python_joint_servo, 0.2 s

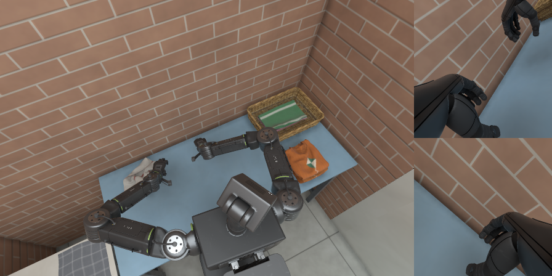R joints 82 19 -104 94 34 -65 88, 576 8 147, 13 2 -99, 99 10 13, 44, tips 13 11 104, 18 67 105, 3 68 106, -10 68 102, -23 70 92. L joints 96 63 -126 117 13 -29 83, 523 217 147, 24 -10 -96, -89 36 -26, 44, tips 13 -11 105, 18 -67 105, 3 -68 105, -10 -68 102, -23 -70 91. Torso joints 778. Base. Camera -88 88 1328, 52 -11 -85, -31 -95 -7
right.servo_j([1.436, 0.337, -1.816, 1.646, 0.595, -1.141, 1.542])
right.gripper.move(0.044)
right.move_thumb(0.013, 0.011, 0.104)
right.move_index(0.018, 0.067, 0.105)
right.move_middle(0.003, 0.068, 0.106)
right.move_ring(-0.010, 0.068, 0.102)
right.move_little(-0.023, 0.070, 0.092)
left.servo_j([1.669, 1.100, -2.206, 2.036, 0.232, -0.514, 1.452])
left.gripper.move(0.044)
left.move_thumb(0.013, -0.011, 0.105)
left.move_index(0.018, -0.067, 0.105)
left.move_middle(0.003, -0.068, 0.105)
left.move_ring(-0.010, -0.068, 0.102)
left.move_little(-0.023, -0.070, 0.091)
torso.move(0.778)
base.move(0.000, 0.000, 0.000)

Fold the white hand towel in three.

right.servo_j([1.435, 0.341, -1.816, 1.648, 0.594, -1.139, 1.542])
right.move_index(0.018, 0.068, 0.105)
right.move_middle(0.003, 0.068, 0.105)
left.servo_j([1.669, 1.097, -2.205, 2.036, 0.233, -0.518, 1.453])
left.gripper.move(0.045)
left.move_index(0.018, -0.068, 0.105)
base.move(-0.019, 0.052, 0.048)
